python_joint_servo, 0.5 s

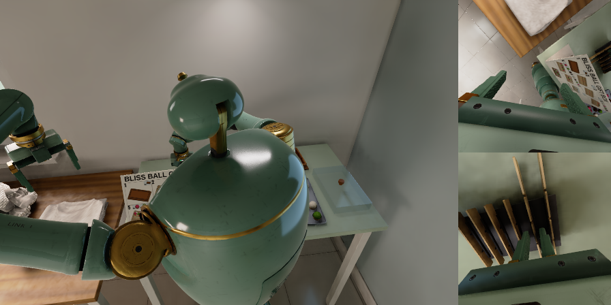R joints 81 27 -106 67 -114 77 -121, 540 -209 42, 0 0 -100, 64 77 0, 20. L joints 137 51 -112 101 160 -121 88, 425 277 433, 0 0 -100, 0 -100 0, 110. Torso joints 415. Base. Camera -295 303 891, 56 -56 -61, -72 -69 -3
right.servo_j([1.408, 0.478, -1.846, 1.164, -1.995, 1.348, -2.103])
right.gripper.move(0.020)
left.servo_j([2.397, 0.884, -1.955, 1.755, 2.785, -2.108, 1.536])
left.gripper.move(0.110)
torso.move(0.415)
base.move(0.000, 0.000, 0.000)

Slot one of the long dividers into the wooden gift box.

right.servo_j([1.391, 0.468, -1.845, 1.143, -1.994, 1.333, -2.106])
right.gripper.move(0.000)
